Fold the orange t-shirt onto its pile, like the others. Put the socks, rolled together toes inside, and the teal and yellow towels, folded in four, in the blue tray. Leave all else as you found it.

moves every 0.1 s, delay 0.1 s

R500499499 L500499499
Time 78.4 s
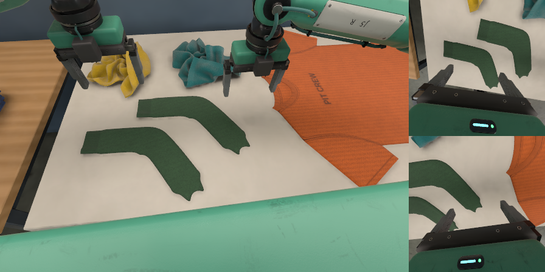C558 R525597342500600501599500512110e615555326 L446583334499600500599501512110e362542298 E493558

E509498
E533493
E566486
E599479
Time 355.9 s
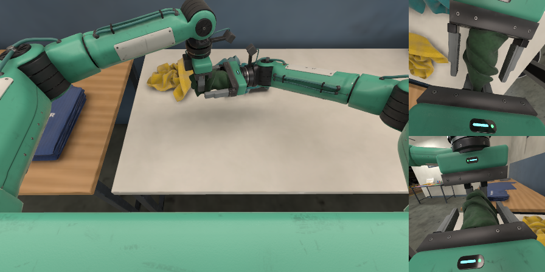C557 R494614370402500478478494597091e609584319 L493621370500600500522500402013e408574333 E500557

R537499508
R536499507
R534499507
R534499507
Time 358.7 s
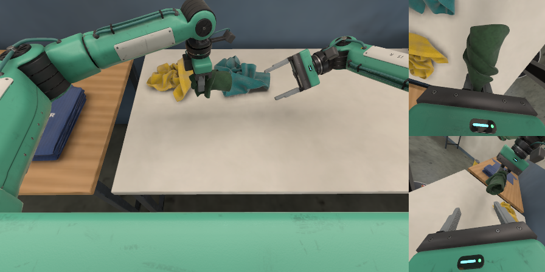C557 R550615369411540480457437565081e635569298 L493620370500600500522500402013e407574333 E500557

R512500492515493494497
R512500492515493494500
R512500492515492494500
R512500492515491494500
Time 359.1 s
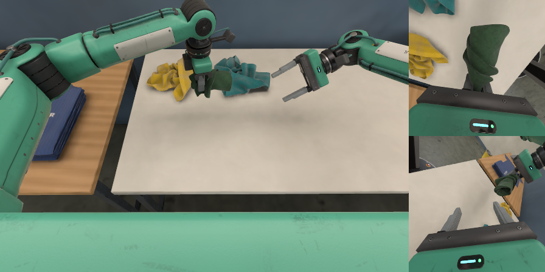C557 R555616366417553481445429544078e639566294 L493620370500600500522500402013e407574333 E500557

R511500493515491493497
R511500493514491493500
R511500493513490494500
R511500493513489494500
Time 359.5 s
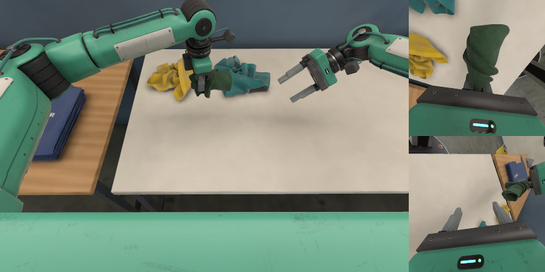C557 R561617363425564483433428520075e642563290 L493620370500600500522500402013e407574333 E500557

R511500493513489493496
R511500493513489493500
R510500493512489493500
R510499493512488493500
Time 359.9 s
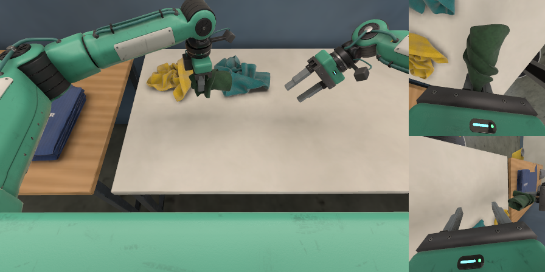C557 R566617361435575485425434494071e644561287 L493620370500600500522500402013e407574333 E500557

R510499494512487493497
R510500494511487493500
R510500494510487493500
R510499494510487493500
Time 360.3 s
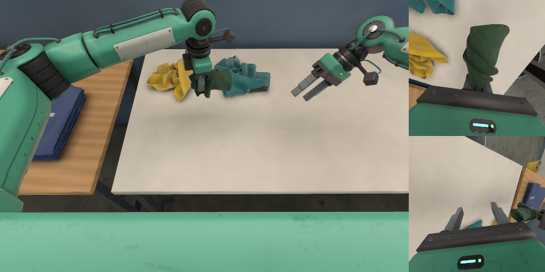C557 R571618359446583487422445469068e645560285 L493620370500600500522500402013e407574333 E500557

R509499494510487492497e500494498
R509500495509487492500e501493498
R509500495509486493500
R508500495508485492500
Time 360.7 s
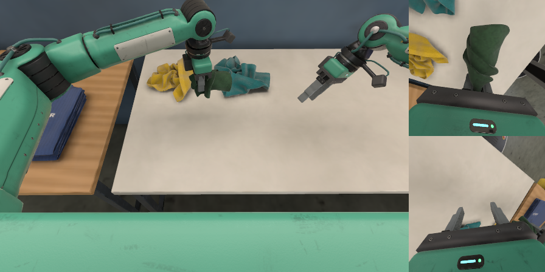C557 R575618357458590490425460447065e646558283 L493621370500600500522500402013e407574333 E500557

R508499495508486492497
R508498495507486492500
R508499496507485492500
R507499496506484492500
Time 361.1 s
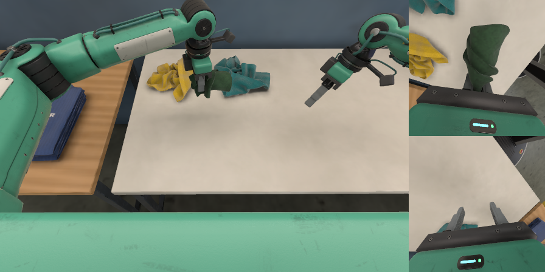C557 R579618355471596493436475428062e647557282 L493621370500600500522500402013e407574333 E500557

R507499496506485492497
R506499496505485491500
R506499496505485491500
R505499497504485491500
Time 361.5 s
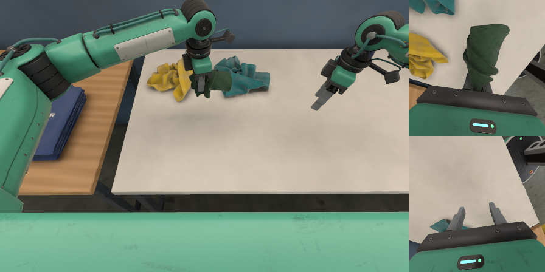C557 R582618354485599496452489413059e647556282 L493621370500600500522500402013e407574333 E500557

R505499498503485491497
R504499498503484491500e496495507
R502499498502487493500e496495507
hold
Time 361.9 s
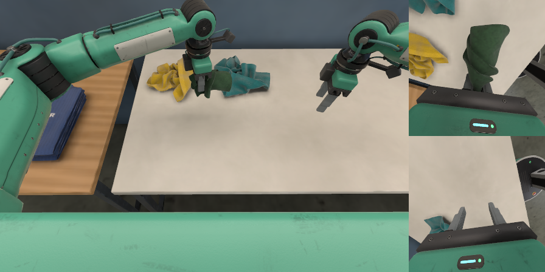C557 R585618353498600499473499404056e646554283 L493621370500600500522500402013e407574333 E500557

hold
R500499499
hold
hold
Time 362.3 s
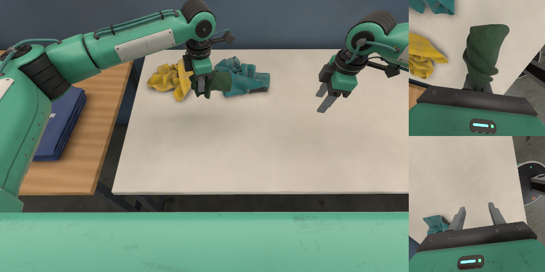C557 R585619353500600499475499403056e646554283 L493621370500600500522500402013e407574333 E500557

hold
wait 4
B500497500
B501493500
B501490500
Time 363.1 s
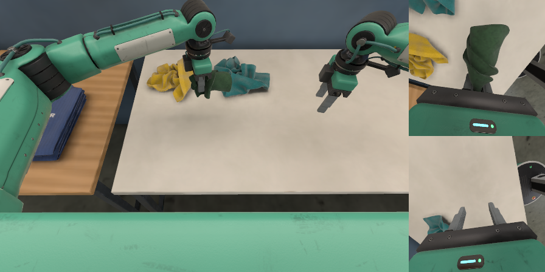C557 R585619353500600499475499403056e646554283 L493621370501600500522500402013e408574333 E500557

B501486500
B502482500
R500499498501500500500 B502478500
R500499499 B502475500
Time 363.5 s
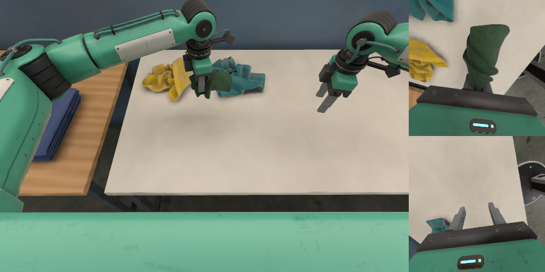C557 R585619353500600499475499403056e645554283 L493621371501600500522500402013e407574333 E500557

B503471500
B503468499
B503465499
B504461500
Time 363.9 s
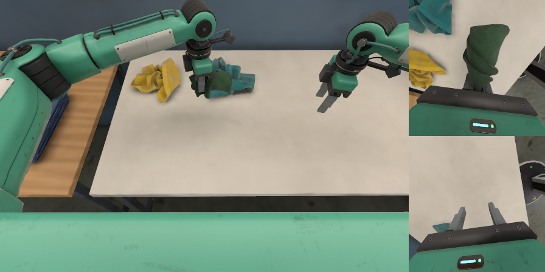C557 R585619353500600500475500403056e644554283 L493621370500600500522500402013e406574332 E500557

B504457500
B504455500
B504452500
B505449499
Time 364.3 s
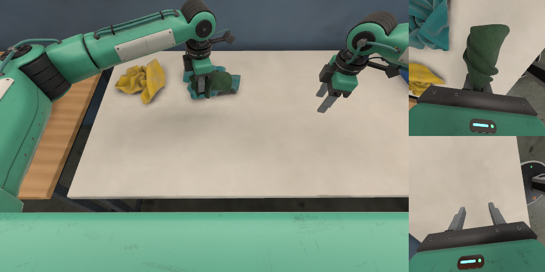C557 R585619353500600500475500403056e644554283 L493621370500600500522500402013e405574332 E500557

B505446499
B506443500
B506441500
R499499499 B506439499
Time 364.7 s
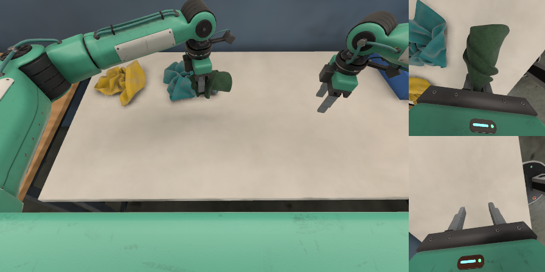C557 R585619353500600500475500403056e643554283 L493621371500600500522500402013e404574332 E500557

B506437499
B506435500
B506432500
B506431499
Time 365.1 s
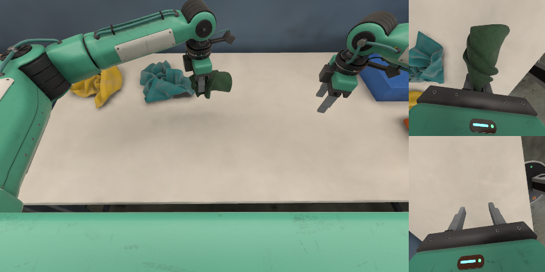C557 R585619353500600500475500403056e643554283 L493621370500600500522500402013e404574332 E500557

B507430499
B507428500
B507426500
B507427499
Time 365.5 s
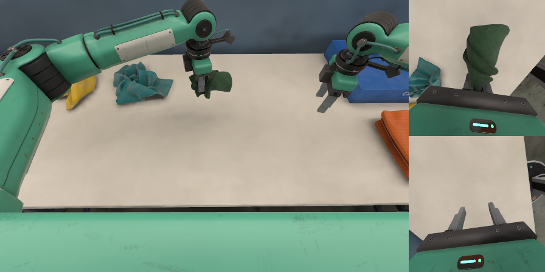C557 R585619353500600500475500403056e642554283 L493621370500600500522500402013e404574332 E500557

B507426499
B507425500
B507425500
B507425499
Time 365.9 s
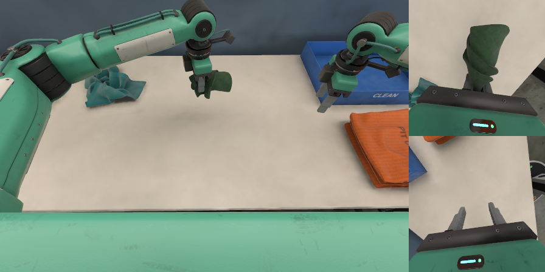C557 R585619353500600500475500403056e642554283 L493621370500600500522500402013e403574332 E500557

B507425499
B507424499
B507425500
B507426500
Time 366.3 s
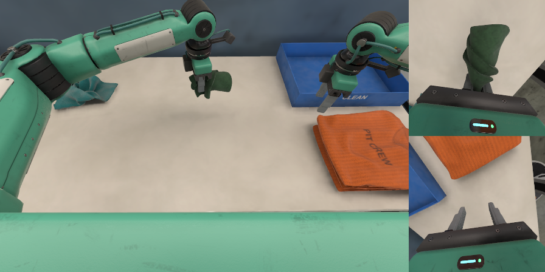C557 R585619353500600500475500403056e642554283 L493621370500600500522500402013e403574332 E500557

B507426499
B507427499
B507429500
B506431500
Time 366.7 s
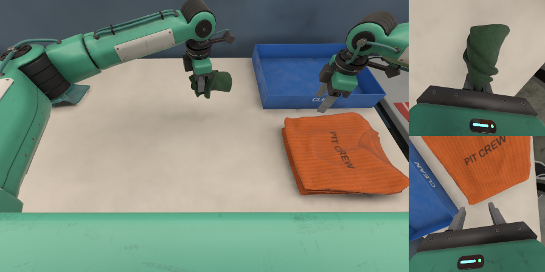C557 R585619353500600500475500403056e642554283 L493621370500600500522500402013e403574332 E500557

B506433499
B506434499
B506436500
B506437500
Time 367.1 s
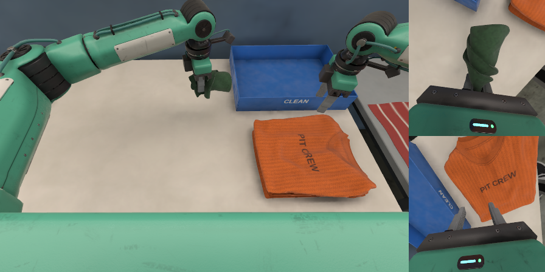C557 R585619353500600500475500403056e642554283 L493621370500600500522500402013e404574332 E500557

B506439499
B505442499
B505445500
B505447500
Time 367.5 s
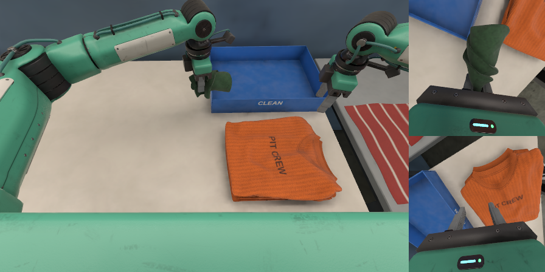C557 R585619353500600500475500403056e642554283 L493621370500600500522500402013e404574332 E500557

B505450500
B505454500
B504457499
B504459499
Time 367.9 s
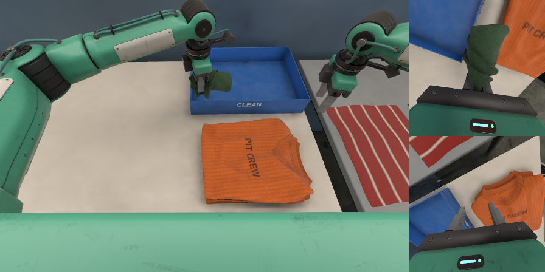C557 R585619353500600500475500403056e643554283 L493621370500600500522500402013e404574332 E500557

B503462500
B503466500
B503470500
B503473500
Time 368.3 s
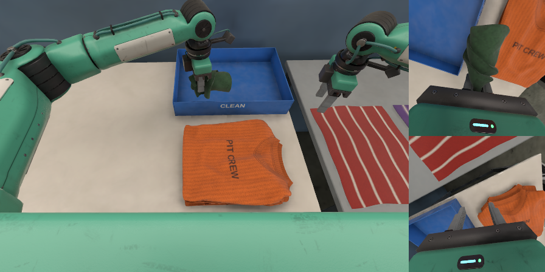C557 R585619353500600500475500403056e644554283 L493621370500600500522500402013e405574332 E500557

B502476500
B502480500
B501484500
B501488500
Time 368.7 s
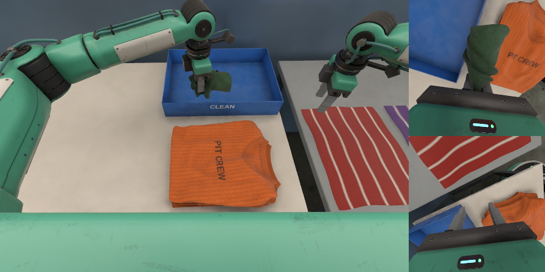C557 R585619353500600500475500403056e644554283 L493621370500600500522500402013e406574333 E500557

B501492500
B501496500
hold
hold
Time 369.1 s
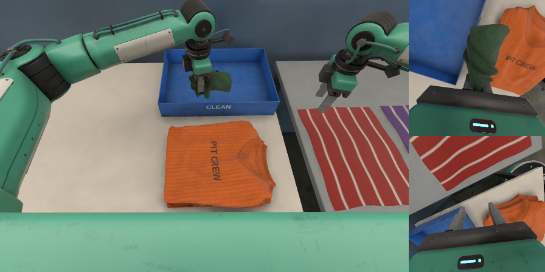C557 R585619353500600500475500403056e645554283 L493621370500600500522500402013e407574333 E500557

hold
hold
hold
hold
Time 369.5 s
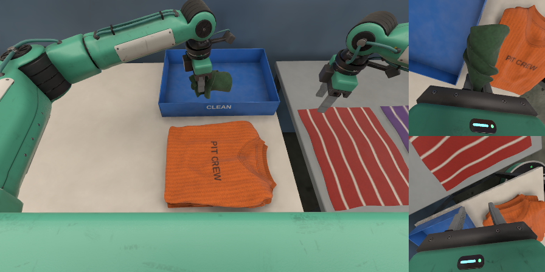C557 R585619353500600500475500403056e646554283 L493621370500600500522500402013e407574333 E500557

hold
L493503506502493502500
L488506513503486505500
L486507515504484506500
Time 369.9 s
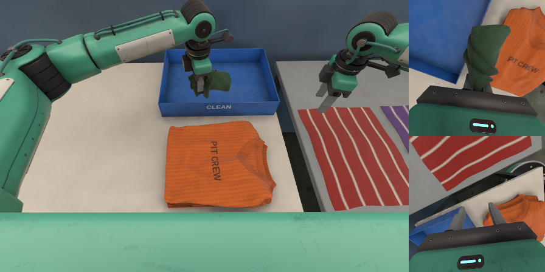C557 R585619353500600500475500403056e646554283 L492622373498600502529503404013e407574333 E500557

L487507516504484506500
L486507515504484506500
L486507515505484506500
L486507515505484505500
